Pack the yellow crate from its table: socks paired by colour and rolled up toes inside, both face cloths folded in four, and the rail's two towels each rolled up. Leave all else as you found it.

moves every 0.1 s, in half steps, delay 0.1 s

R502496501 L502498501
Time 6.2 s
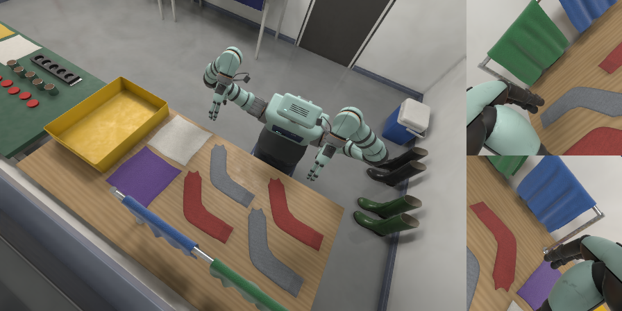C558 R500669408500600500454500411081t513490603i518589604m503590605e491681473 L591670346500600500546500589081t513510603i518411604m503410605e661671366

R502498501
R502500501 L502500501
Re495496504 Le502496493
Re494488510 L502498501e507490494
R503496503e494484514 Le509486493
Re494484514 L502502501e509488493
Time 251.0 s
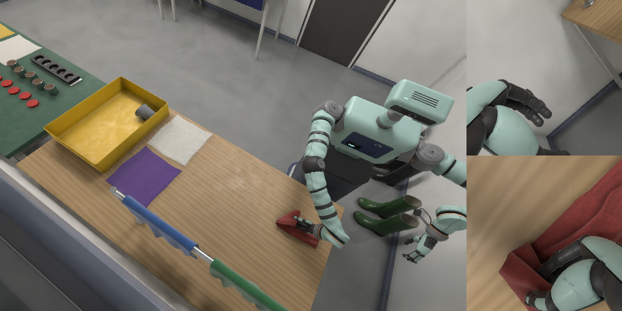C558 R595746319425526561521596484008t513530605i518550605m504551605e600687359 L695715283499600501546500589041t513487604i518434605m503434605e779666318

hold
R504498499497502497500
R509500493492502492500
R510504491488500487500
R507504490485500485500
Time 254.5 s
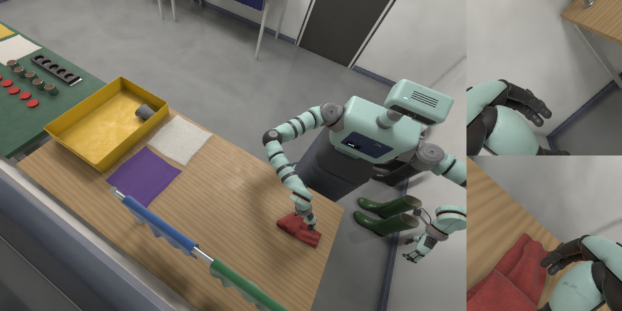C558 R599735314494600504577507437067t513500605i518579605m503579605e561694395 L694715283499600501546500589041t513487604i518434605m503434605e779666318

R494494508496500493500
hold
hold
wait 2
R502498501
hold
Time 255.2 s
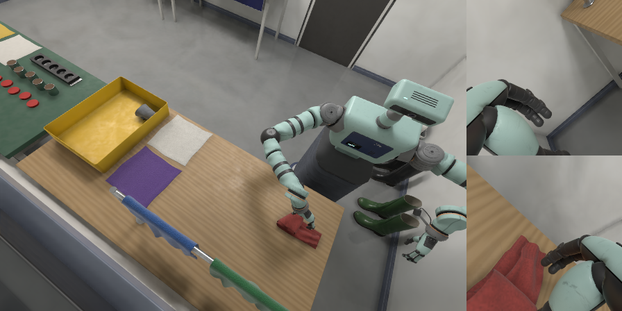C558 R598734315497600502577503437069t513498605i518580605m503580605e561695397 L694715283499600500546500589041t513487604i518434605m503434605e779666318

hold
hold
R496500507494502493500
R489504513488504487500t500499500
R484508517482506482500t500504500i500497500m500499500
R482510518479506477500t500501500i500499500e487532551
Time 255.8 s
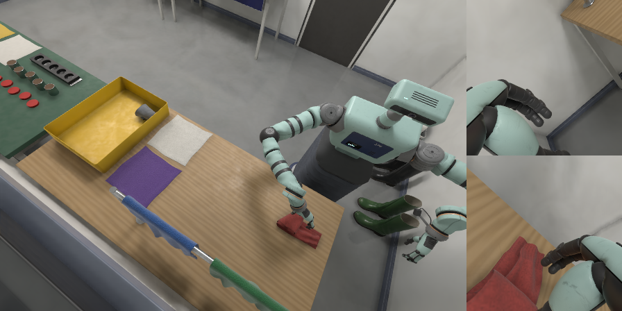C558 R597735316504600496576495435070t513498605i518580605m503580605e559699403 L694715283499600501546500589041t513487604i518434605m503434605e779666318

R482512518476508475500t500503500i500498500
R484516517476508474500t500499500i500501500
R489518513476506474500
R493520510479506477500
R495520505486506487500
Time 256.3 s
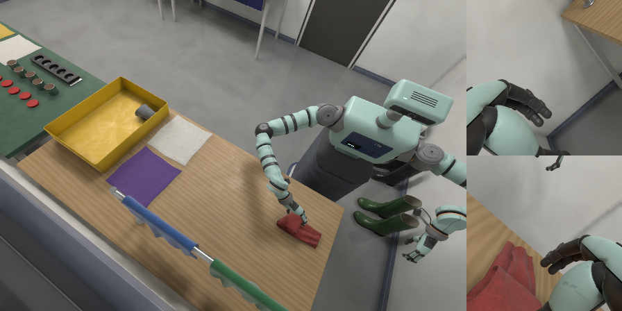C558 R594740319526593474567463435067t513499605i518579606m503580605e558711417 L694715283499600500546500589041t513487604i518434605m503434605e779666318

R501520502
R502522501
R501524502
R501522502
R502520501
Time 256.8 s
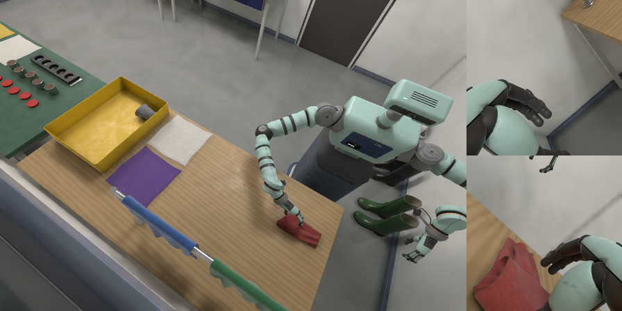C558 R593747319529591470564458435068t513499605i518579606m503580605e560716418 L694715283499600500546500589041t513487604i518434605m503434605e779666318

R501516502
R501512502t500501500i500498500m500497500
R501506502498500499500t500502500i500499500m500499500
R501502502496500495500t500510501i500493501m500496500
R501500504496500495500t500503500i500496500m500496500
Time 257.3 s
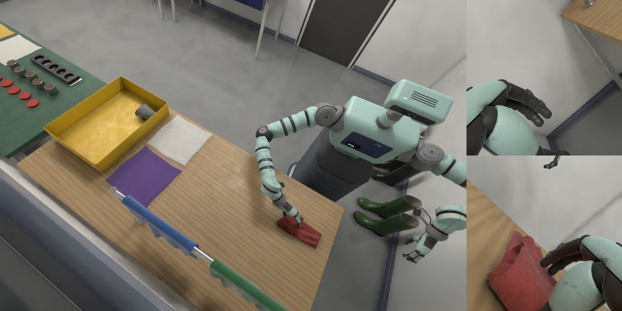C558 R593751319530590469563457436065t513501605i518578606m503578605e561719419 L694715283499600500546500589041t513487604i518434605m503434605e779666318

R501500502495500495500m500495500
R502500501495500495500t500500499i500499499m500495500
R502502501495500495500t500504500i500497500m500495500
R501502502495500495500t500503500i500496500m500495500
R500502500495500495500t500504500i500495500m500495500
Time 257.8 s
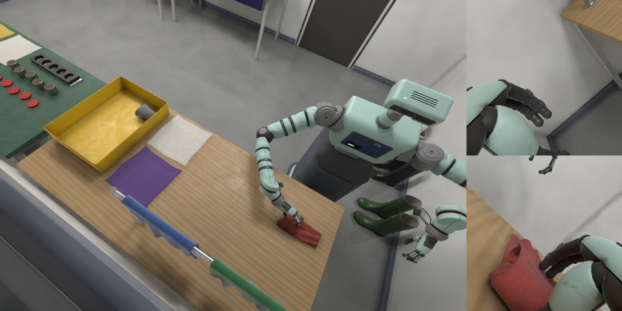C558 R593751319534587466561451438053t513506605i518572605m503571605e562722420 L694715283499600500546500589041t513487604i518434605m503434605e779666318

R502504499495500495500i500496500m500495500
R502504501495500495500t500505500i500495500m500495500
R502504501495500495500t500504500i500495500m500495500
R502504499495500495500t500506500i500495500m500495500
R502502499495500495500i500495500m500495500
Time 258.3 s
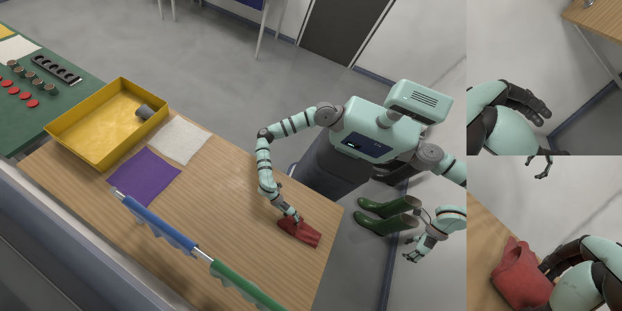C558 R593752319538584462559446440039t513513605i518565605m504563605e564725420 L694715283500600500546500589041t513487604i518434605m503434605e779666318

R502502501495500495500t500504500i500495500m500495500
R502502501494500493500t500504500i500494500m500495500
R502502501495500495500t500504500i500494500m500494500
R502502501496500495500t500504500i500494500
R502500501496500495500t500504500
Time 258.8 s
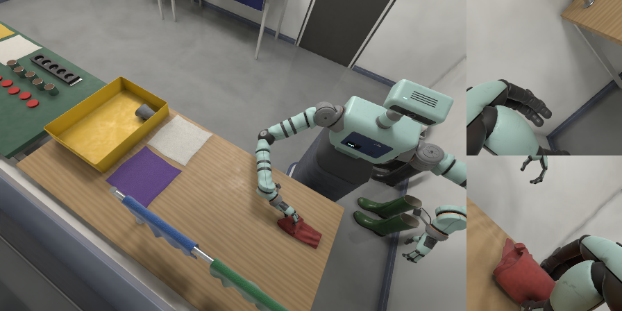C558 R594752319541581458557441442025t513519604i518558606m504556606e566728421 L694715283500600500546500589041t513487604i518434605m503434605e779666318

R502498501500500500500t500504500
R502496499504500505500t500504499i500496499m500497499
R502494499507500509500t501514496i499489497m500494498
R502492501512500511500t502520493i499485495m500491497
R502490501515498515500t502515495i499489496m500494497
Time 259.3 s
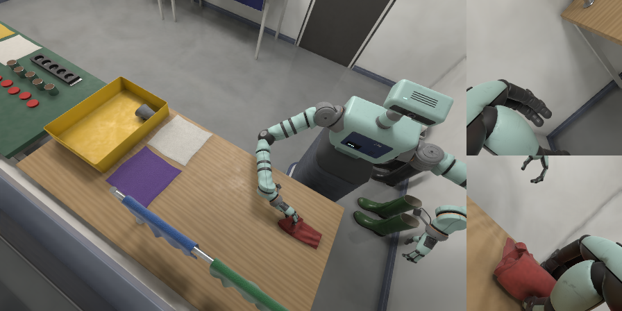C558 R594752319540582460558443441014t513525604i518552605m504552605e565727421 L694715283500600500546500589041t513487604i518434605m503434605e779666318

R504488499518496520500t502509498i500492498m500496499
R505486496522496525500t501505499i500495498m500497499e476440467
R507484496524494526500t501504499i500496499m500498500
R509482495524494526500t501503500
R509482495525494528500t500502500i500498500
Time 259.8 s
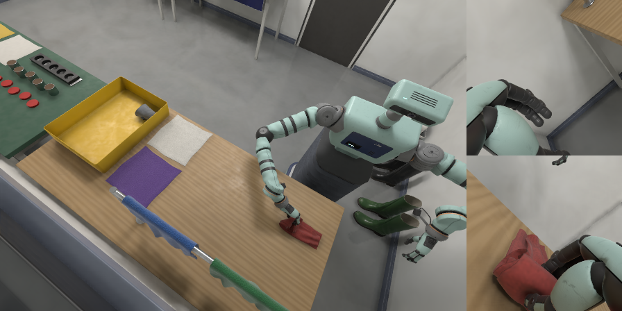C558 R595750318521596479570470435012t513526604i517550605m503550605e559711412 L694715283500600500546500589041t513487604i518434605m503434605e779666318

R509482495525494528500t500502500
R513482494525494528500t500502500
R515484494525494528500m500499500
R514486492524494526500
R514486492524494526500t500502499
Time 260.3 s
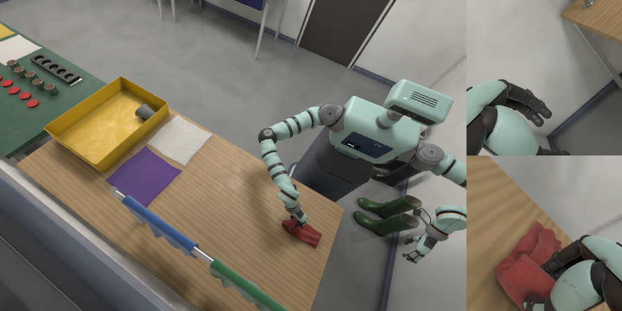C558 R597747317495600502577506437014t513524605i518550605m503550605e561698397 L694715283500600500546500589041t513487604i518434605m503434605e779666318

R514488492525494528500
R515492494525494528500i500499500
R515494494523494529500
R515496494521494529500
R515498494519494532500
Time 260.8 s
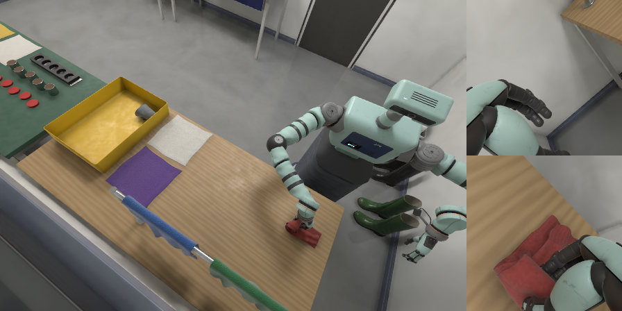C558 R600745315468592523574539446014t513523604i518550606m503550605e569690382 L694715283500600500546500589041t513487604i518434605m503434605e779666318

R515498494519494532500
R514498492519494530500
R515500494519494530500
R515500494519494532500t500502500
R517500493519494532500
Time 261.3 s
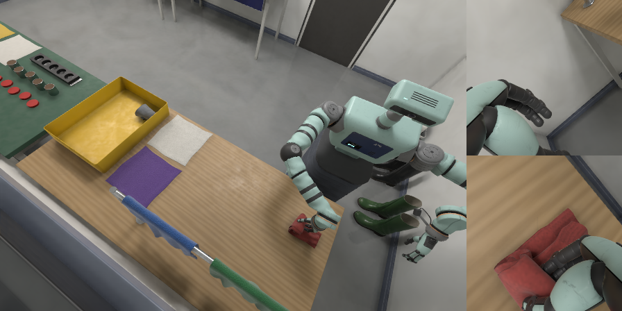C558 R602745313444575535563566459014t513523604i518550606m503550605e580686371 L695715283500600500546500589041t513487604i518434605m503434605e779666318

R517500493519494532500
R517500493519494530500
R517500493517494531500
R515502494516494529500
R513502494515494525500
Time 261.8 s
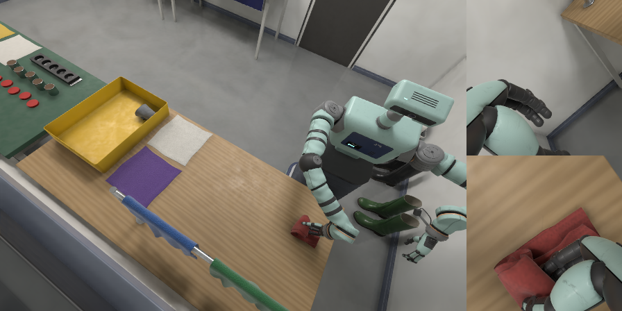C558 R606745310422545543539589477014t512523605i518550606m503550605e603686358 L695715283500600500546500589041t513487604i518434605m503434605e779666318

R512500497512494520500
R508498500509496516500
R504498501505498509500
hold
hold
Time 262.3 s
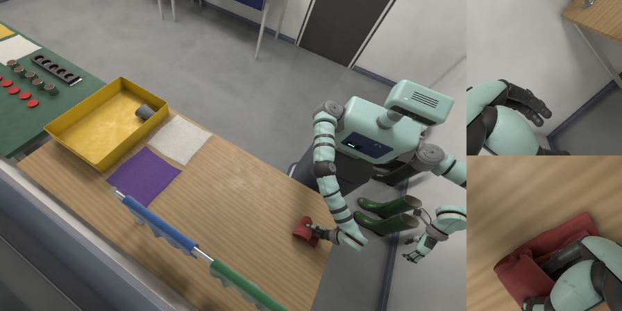C558 R609745309415529544526596487014t512523605i518550606m503550605e612689355 L695715283499600501546500589041t513487604i518434605m503434605e779666318

hold
R499496504
hold
R501498504497500497500
R505500503496500493500
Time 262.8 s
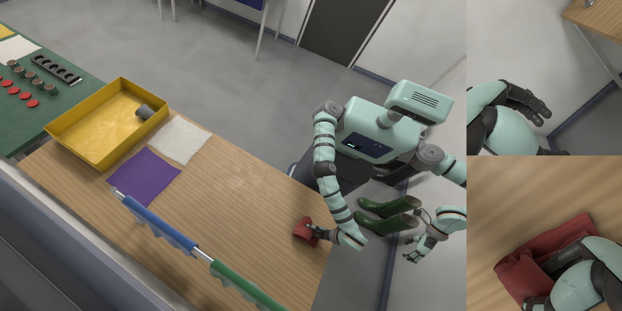C558 R609746309415530544526596486014t512523605i518550606m503550605e612688355 L695715283499600501546500589041t513487604i518434605m503434605e779666318

R506502500492500488500
R509504495491500484500
R509504495491500482500
R510502497491500482500m500499500
R506500500491500484500i500500499m501500500
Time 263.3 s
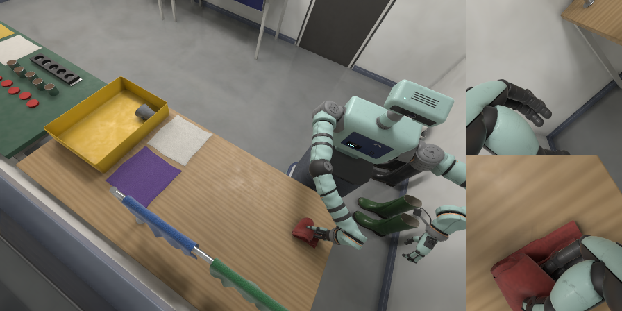C558 R612748307421546541541589479014t512523605i518550606m503550605e607688356 L695715283499600501546500589041t513487604i518434605m503434605e779666318

R502498501492500486500i500501500m500502500
R501494502492500486500t500499500i500506500m500507500
R499494502492500488500t500502500i500503500m500503500
R499494504495500489500t500496500i500508500m500508500
R499494504495500489500t500499500i500503500m500501500
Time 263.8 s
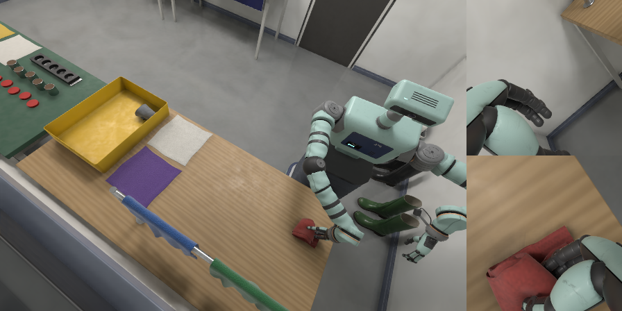C558 R612748307427557537551582474020t513523605i518556605m504556606e600687359 L695715283499600501546500589041t513487604i518434605m503434605e779666318

R501492502495500489500t500493500i500506500m500506500
R499492502495500489500t500499500i500499500m500500499
R502492501492500488500t500495500i500505500m500506500
R506490500492500488500t500500499i500500499m500501500
R510488497494500487500t500495500i500506500m500506500
